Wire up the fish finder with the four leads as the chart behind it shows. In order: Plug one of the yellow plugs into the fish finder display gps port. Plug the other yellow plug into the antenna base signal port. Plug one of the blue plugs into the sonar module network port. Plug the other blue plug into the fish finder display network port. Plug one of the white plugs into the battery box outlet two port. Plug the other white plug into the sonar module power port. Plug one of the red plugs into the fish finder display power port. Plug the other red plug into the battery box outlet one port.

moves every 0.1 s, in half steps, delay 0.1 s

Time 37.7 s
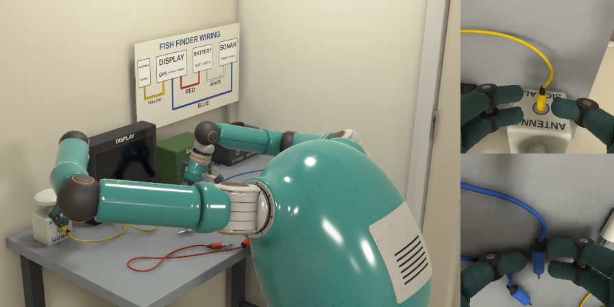C521 R474719712475596489475482405017t500482629i512516630m488516630e552683751 L405699653486596523436509424025t500521630i512479631m488480630e430646566

R500506497i500495500m500495500
Rt500502501
Rt500502501i500495500m500495500
Rt500503501i500495500m500495500
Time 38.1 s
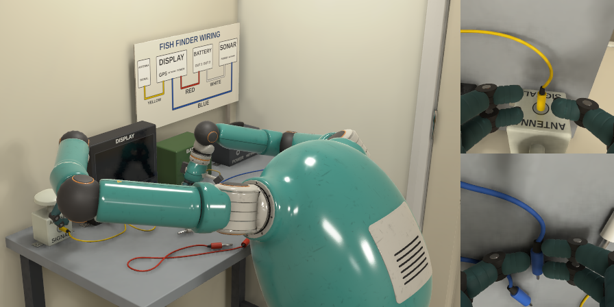C521 R473719712475596488475482405009t500485628i512512630m488511630e552684751 L405699652486596523436509424025t500521630i512479631m488480630e430646566

Rt500503501i500498500m500495500
Rt500499500m500499499
Rt500502498i500497498m500497498
R501504499t500505497i500495497m500495497
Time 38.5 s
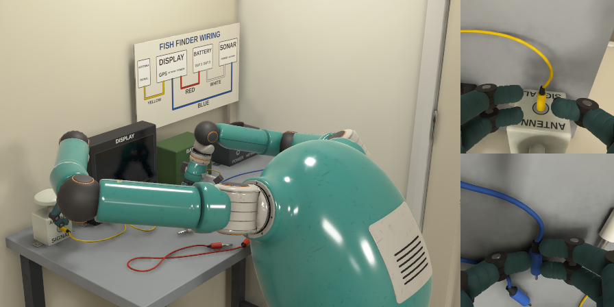C521 R473719711475596488475482405006t500486628i512510631m488510631e552684751 L405699652486596523436509424025t500521630i512479631m488480630e430646566

R501496499t500506497i500495497m500495497
R501488499t500507497i500494497m500494497
R500478500t500506497i500495498
R500472500t500505498i500497499m500495498
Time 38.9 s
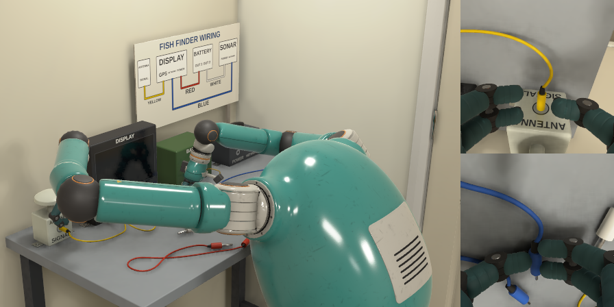C521 R473718711475596488475482405006t500486629i512509630m488509630e551683751 L405699653486596523436509424025t500521630i512479631m488480630e430646566

R500468500
R501468501
R500480500
R500494500
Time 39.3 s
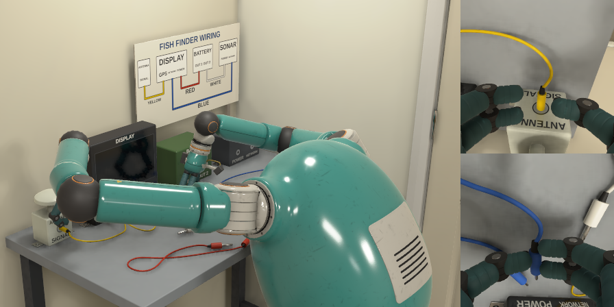C521 R473711711475596488475482405006t500486629i512509630m488509631e550680752 L405699653486596523436509424025t500521630i512479631m488480630e430646566

hold
hold
R510496512503506500500t500509495i500494497m500492496
R522490529503510500500t500513491i500490494m500489493
R536490550501512499500t500514491i500489494m500488493
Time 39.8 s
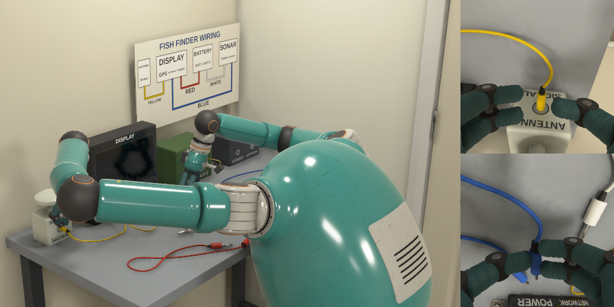C521 R474711712475596489474482405005t500487629i512509630m488509631e551679752 L405699652486596523436509424025t500521630i512479631m488480630e430646566

R546492565501510499500m500487493
R554494575501510499500t500514491
R557496580501510499500i500489493
R558496584503508500500t500515491i500488493m500486492
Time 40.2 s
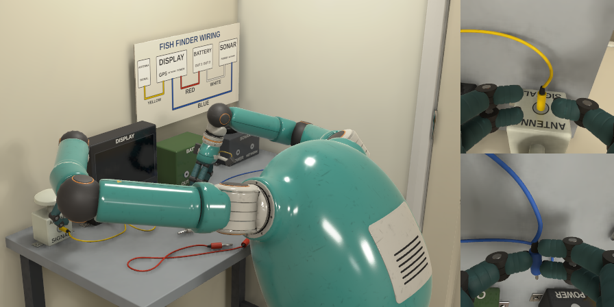C521 R484709726475596492466484408005t500487629i512508631m488509631e564677757 L405699653486596523436509424025t500521630i512479631m488480630e430646566

R558498584503508500500
R558498581501508499500
R558498581501508499500e577468503
R558498584501508499500
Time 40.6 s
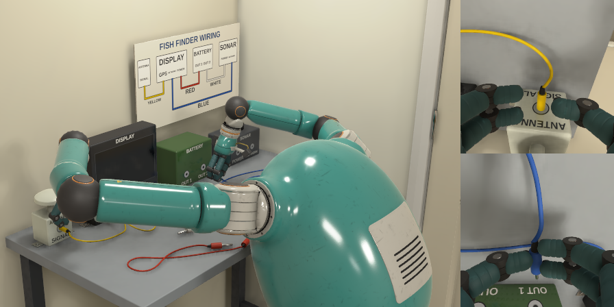C521 R496708744475597495460485410005t500487630i512508631m488510631e582673759 L405699653486596523436509424025t500521630i512479631m488480630e430646566

R557500586501506499500
R555500584501506499500
R555500584503508500500
R555500584503508500500
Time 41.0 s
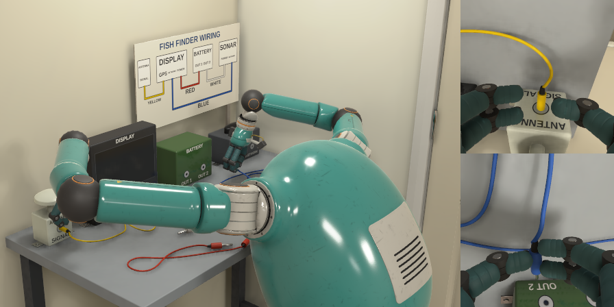C521 R509708762475597497455486412005t500487630i512508631m488510631e596666759 L405699653486596523436509424025t500521630i512479631m488480630e430646566

R555500584501508499500
R554502586501508499500
R554502586503508497500
R553502587503508497500
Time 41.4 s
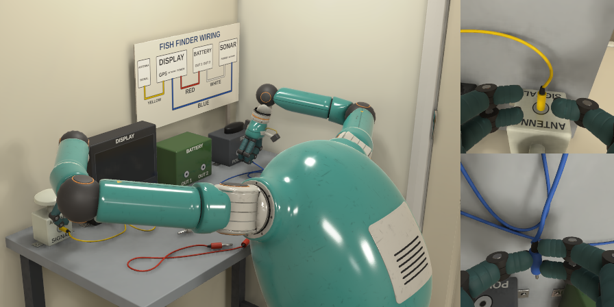C521 R521708781476597499450487414005t500487630i512508631m488510631e605661756 L405699653486596523436509424025t500521630i512479631m488480630e430646566

R551502586503508500500
R545504583503510500500
R538506576503512497500e489502503
R522506561503512497500t500516489i500486491m500485491
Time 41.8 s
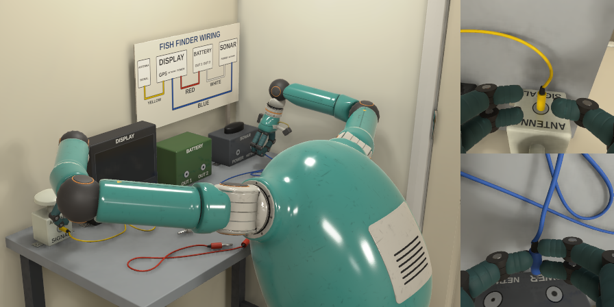C521 R533709800476597502444488418005t500487630i512508631m488510631e607660756 L405699653486596523436509424025t500521630i512479631m488480630e430646566

R512506546504510498500t500518487i500485490m500483490
R504508525501506499500t500518488m500484490
Rt500515490i500487492m500486492
hold
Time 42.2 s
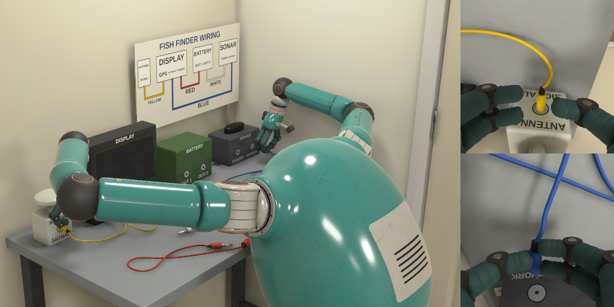C521 R536710810478597505439490422005t500487630i512508631m488509632e603662757 L405700653486596523436509424025t500521630i512479631m488480630e430645566

hold
R492498506503500500500
R485498513504500501500
R483498512
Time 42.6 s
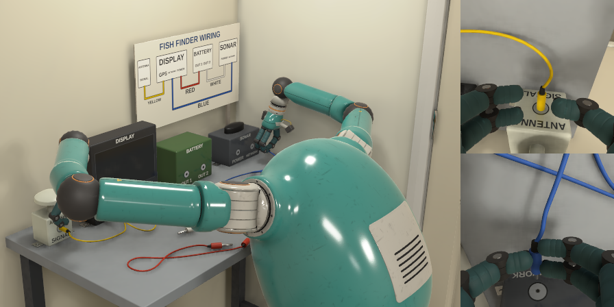C521 R535710811478597506439491422005t500487630i512508631m488509632e602662757 L405699653486596523436509424025t500521630i512479631m488480630e430645566

R490498507
R496500504
hold
hold
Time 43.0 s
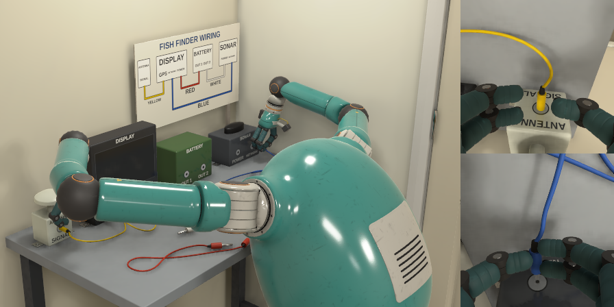C521 R533710813478597507439491422005t500487630i512508631m488509632e600663758 L405699653486596523436509424025t500521630i512479631m488480630e430645566

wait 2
R499500501
R496500504
R494500503
R493500504
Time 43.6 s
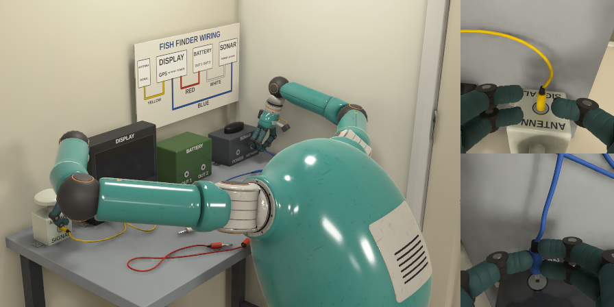C521 R532710813478597507439491422005t500487630i512508631m488509632e599664758 L405699653486596523436509424025t500521630i512479631m488480630e430645566

R492498506
R490500507
R490500507
R492498506
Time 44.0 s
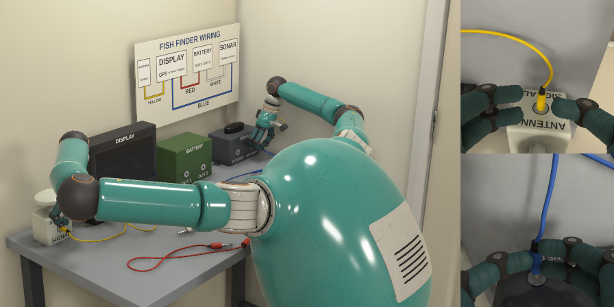C521 R531710815478597507439491422005t500487630i512508631m488509632e596664759 L405699653486596523436509424025t500521630i512479631m488480630e430645566

Rt500517488i500485491m500484490
Rt500519486i500484490m500482489
Rt500521484i500483488m500481487
hold
R497500503i500483488
R492500506
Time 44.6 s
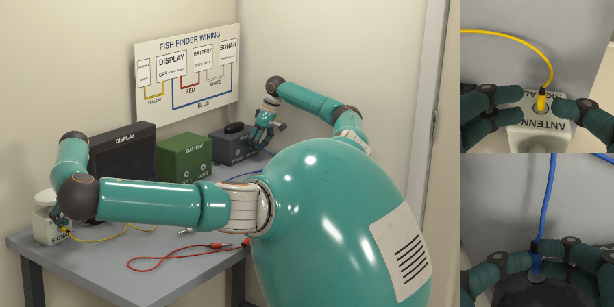C521 R530710815478597507439491422004t500487630i512507631m488509632e595665759 L405699653486596523436509424025t500521630i512479631m488480630e430645566

R488498510
R485498510t500518487i500485490m500483489
R483498512i500486491m500483490
Rt500520486i500484490m500482489
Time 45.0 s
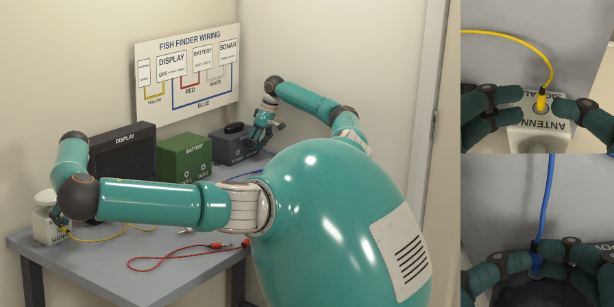C521 R529710816478597506438491422004t500487630i512507631m488509632e592665759 L405699652486596523436509424025t500521630i512479631m488480630e430645566

R489498509t500521484i500483488m500480487
hold
Ri500482487
R492498506500500503500
R496498504
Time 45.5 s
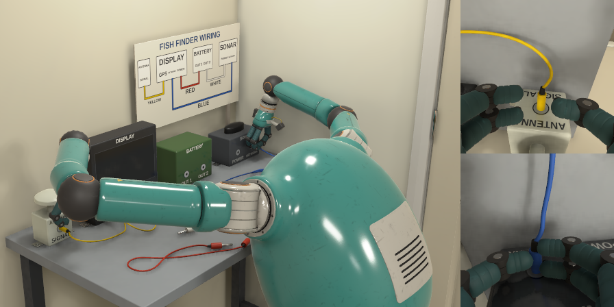C521 R528710816478597506438491422004t500487630i512508632m488510632e591665759 L405699652486596523436509424025t500521630i512479631m488480630e430645566

R499498501
R500498500
R501498499
hold
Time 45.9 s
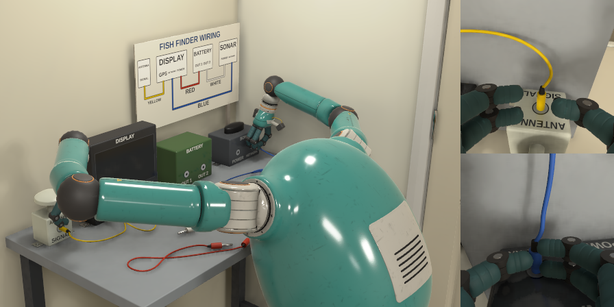C521 R528710816477597506438491422004t500487630i512508632m488509632e592665759 L405699652486596523436509424025t500521630i512479631m488480630e430645566

R501498499
hold
L500500500
Rt500521484i500483488m500481487
R499498501t500514489i500490492m500488491
R496498504t500501497i500503497m500501497
Rt500492500i500512498m500510498
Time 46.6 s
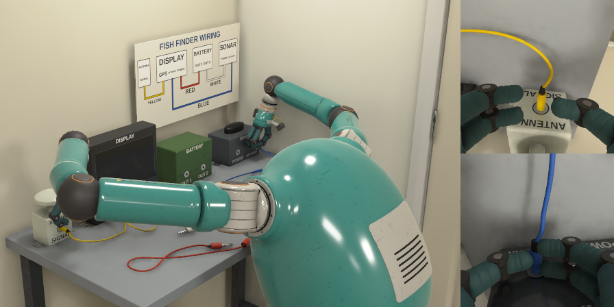C521 R528710816477597506439491422004t500487630i512508632m488509632e592665759 L405699653486596523436509424025t500521630i512479631m488480630e430645566

Rt500490501i500513499m500511499
R500498500t500491501
R504494496t500497500i500504501
R512480490m500503500
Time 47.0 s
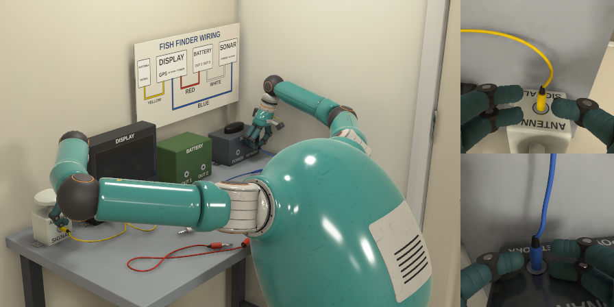C521 R528709817477597506439491422024t500478630i512520630m488519630e592665759 L405699653486596523436509424025t500521630i512479631m488480630e430645566

R519468485m500501500
R526462478m500499500
R529466475
R519478485
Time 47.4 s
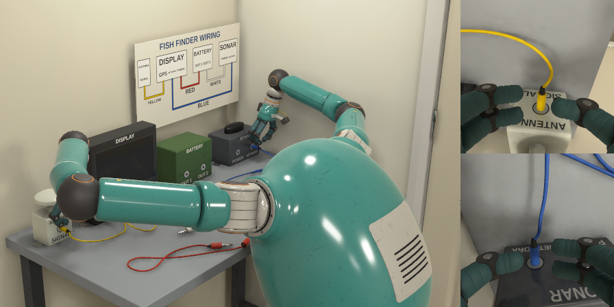C521 R533702813477597507439491422025t500479630i512521631m488520630e597662758 L405699653486596523436509424025t500521630i512479631m488480630e430645566

hold
hold
hold
R498494479 L509496487500500497500
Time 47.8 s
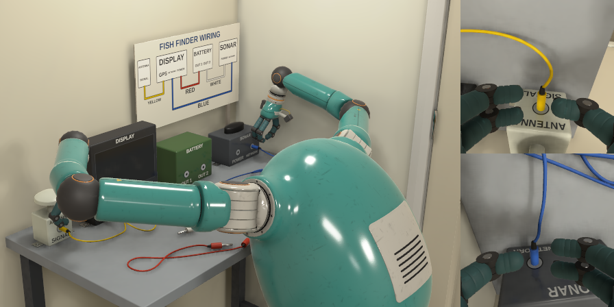C521 R534701812477597506439491422024t500479630i512520631m488520630e600660758 L405700653486596523436509424025t500521630i512479631m488480630e430645566

R496488455 L522494471503502494500
R485488434500498500500 L531490455503502494500
R470492420500496500500 L536488446503500494500
R460496411499490501500 L542486441501500496500
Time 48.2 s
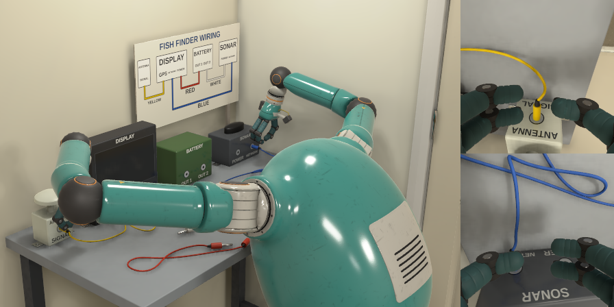C521 R532699801477597507439491421024t500479630i512520631m488520630e605658756 L410698645489596524435512425025t500521630i512479631m488480630e433644560

R454498408497484500500 L546486436501502496500
R450498407497482500500e487502505 L545486438503502494500
R447498407497480500500e476506508 L539488443503500494500
R447502407497478500500 L532490454501500493500
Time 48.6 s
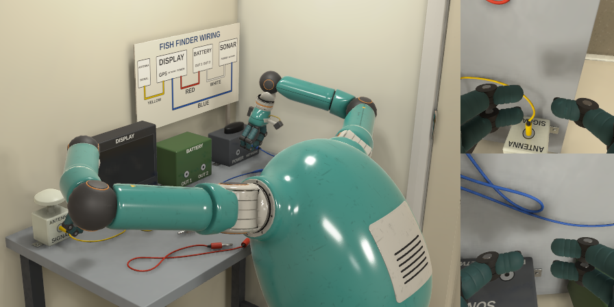C521 R521698781476597503449490415024t500479630i512520631m488520630e605657756 L419695632492596526435515425025t500521630i512479631m488480630e441640545

R444504410496478502500 L523492467501502493500
R443504411496478502500 L512496481
R440506412497476500500
R439506413497476500500 L500500500
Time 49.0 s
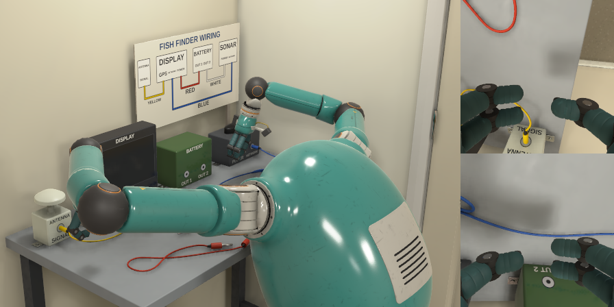C521 R509699761476597497464488408024t500479630i512520631m488520630e596662759 L424694626496596527435518426025t500521630i512479631m488480630e447638538

R438506414497474500500
R436508416496474502500
R433510416496474502500
R431512419497474500500
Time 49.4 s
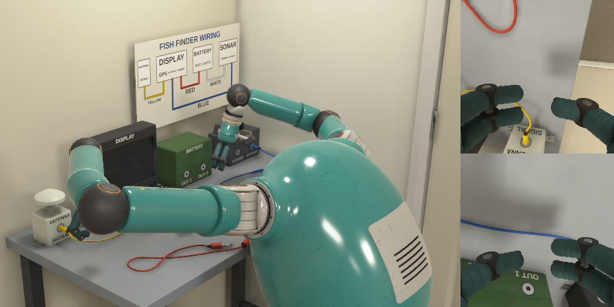C521 R495700742477597491482486403024t500479630i512520631m488520630e580669760 L424694626496596527435518426025t500521630i512479631m488480630e447638538

R428514425499472501500
R424516429497470500500
R421520435497470500500e410508473
R419524449497472500500e418508470
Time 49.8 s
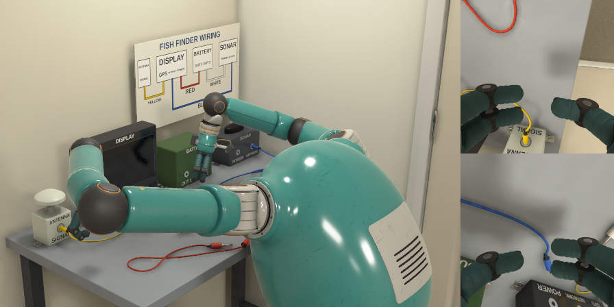C521 R479704726480597484503484401024t500479630i512520631m488520630e560674756 L424694626496596527435518426025t500521630i512479631m488480630e447638538

R422528469496474502500
R436528490497478500500
R454524506499484501500
R475514509
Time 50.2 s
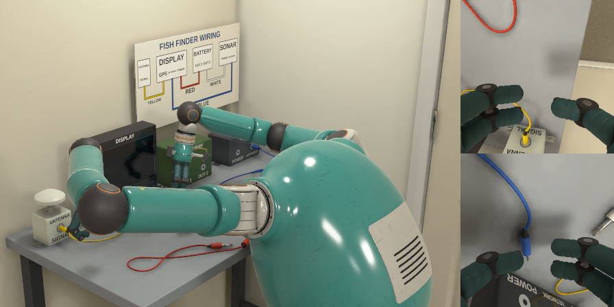C521 R464710720484596478521482404024t500479630i512520631m488520630e544676750 L424694626496596527435518426025t500521630i512479631m488480630e447638538

hold
hold
hold
R501514501
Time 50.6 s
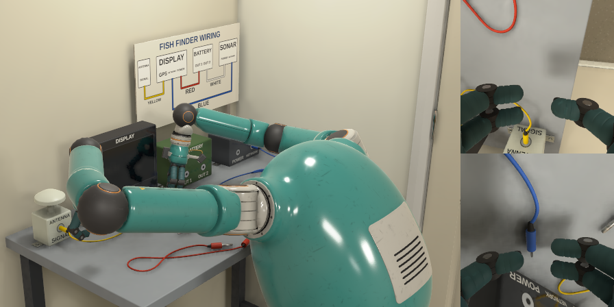C521 R462711721484596478523482404024t500479630i512520631m488520630e541676748 L424694626496596527435518426025t500521630i512479631m488480630e447638538

R501528501
R501534501
R501534501
R500528500
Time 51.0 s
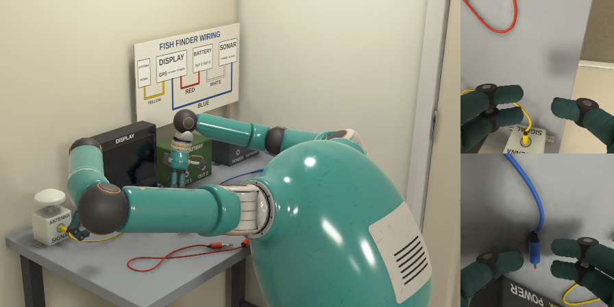C521 R462716721483596478523482404024t500479630i512520631m488520630e542679748 L424694626496596527435518426025t500521630i512479631m488480630e447638538

R500518500
R500508500
hold
Rt500499501
hold
Rt500502501i500496500m500496500
R500506497t500503501i500495500
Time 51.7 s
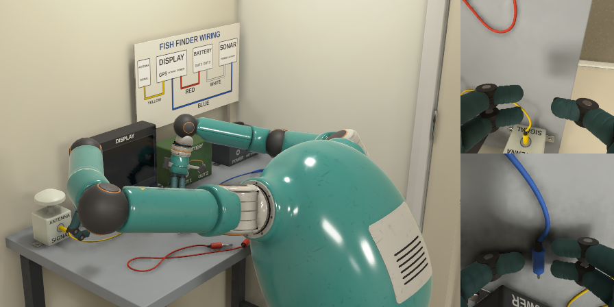C521 R462719721483596479523483404023t500480628i512520631m488520630e543681748 L424694626496596527435518426025t500521630i512479631m488480630e447638538

Rt500503501i500495500m500495500
Rt500502501i500495500m500495500
Rt500502501i500495500m500495500
R500504497t500502501i500495500m500495500
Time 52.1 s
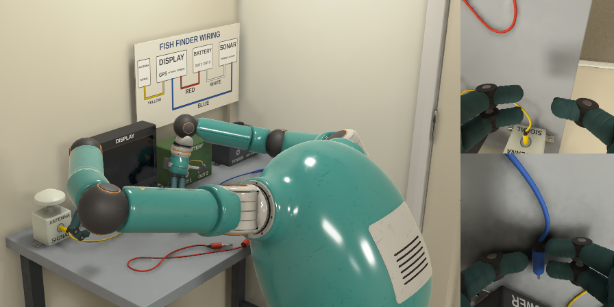C521 R462719721483596479523483404015t500483628i512515631m488515630e543681748 L424694626496596527435518426025t500521630i512479631m488480630e447638538

Rt500502501i500495500m500495500
Rt500503501i500495500m500495500
Rt500503501i500495500m500495500
R500496500t500499501i500499500m500499500
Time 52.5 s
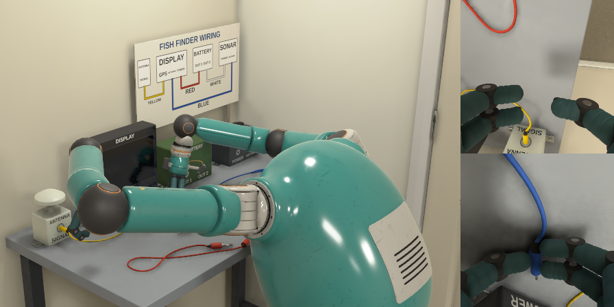C521 R462719721483596478523483404007t500486629i512510631m488509631e543681748 L424694626496596527435518426025t500521630i512479631m488480630e447638538

R500490500t500502499i500498498m500498498
R500480500t500503497i500498497m500497497
R501472499t500506497i500496498m500496498
R500468500m500495498
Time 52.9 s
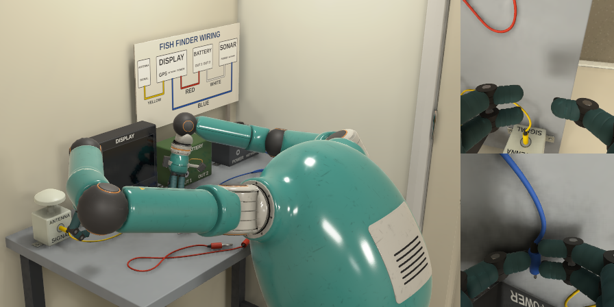C521 R462717721483596478523482404006t500486629i512509630m488509631e543680748 L424694626496596527435518426025t500521630i512479631m488480630e447638538

R500470500i500496499
R500480500t500506497m500494497
hold
hold
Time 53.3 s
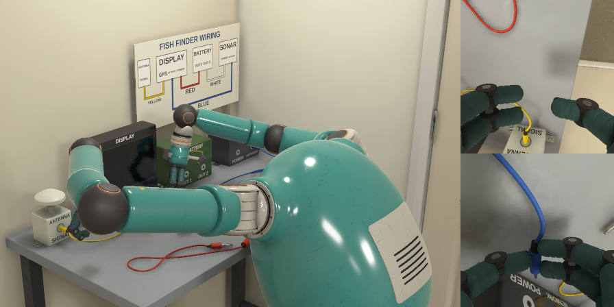C521 R462711721483596478523482404005t500486629i512508631m488509631e542677748 L424694626496596527435518426025t500521630i512479631m488480630e447638538

hold
R498496496501510501500t500509495i500494497m500492496
R494492489501522501500m500491495
R488488475504532501500t500510494i500492495
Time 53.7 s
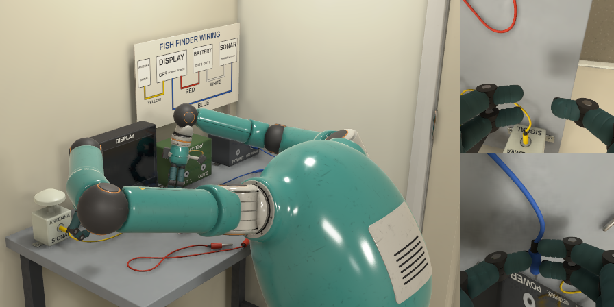C521 R462711720482596480518483403005t500486629i512508631m488509631e542677748 L424694626496596527435518426025t500521630i512479631m488480630e447638538

R479490458504540501500i500491495m500490495
R470492439504544501500t500511494
R461494428504546501500
R455496425504548501500t500512493i500490495m500489494
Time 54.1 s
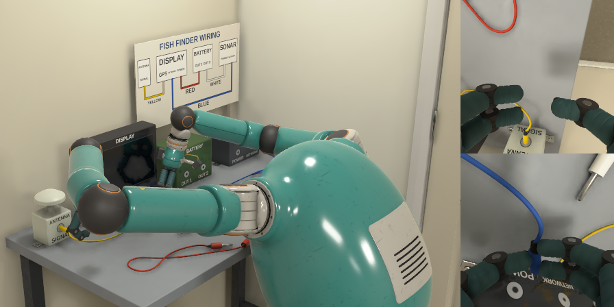C521 R456709710476596489489486402005t500486630i512508631m488509631e537677745 L424694626496596527435518426025t500521630i512479631m488480630e447638538

R454500429504550501500
R456502445504548501500t500513492i500489494m500488493
R459506462504544501500
R467506483504536501500t500515491i500488493m500487493
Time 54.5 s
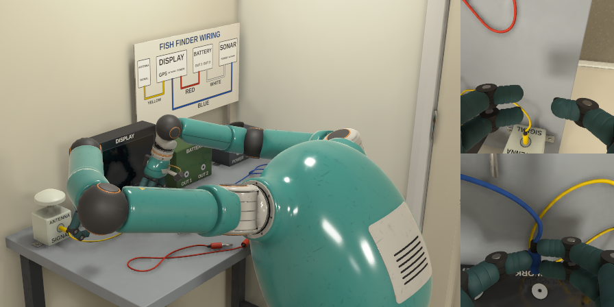C521 R446709697474596502455489412005t500486630i512507631m488509632e523675735 L424694626496596527435518426025t500521630i512479631m488480630e447638538

R477504498503526500500t500515490i500488492m500486492
R489502500501514499500
R497502500500504500500t500516489i500487491m500485491
hold
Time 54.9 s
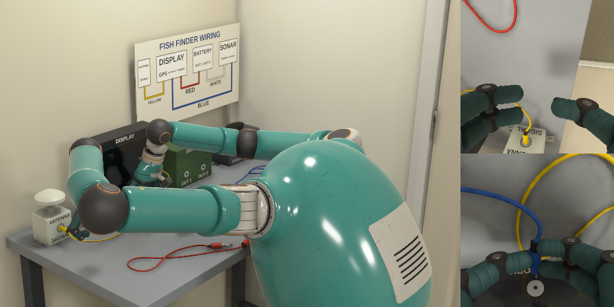C521 R442710696475596508441491420005t500487630i512507631m488509632e518674729 L424694626496596527435518426025t500521630i512479631m488480630e447638538

hold
hold
R493500507500502500500
R486500512500504500500
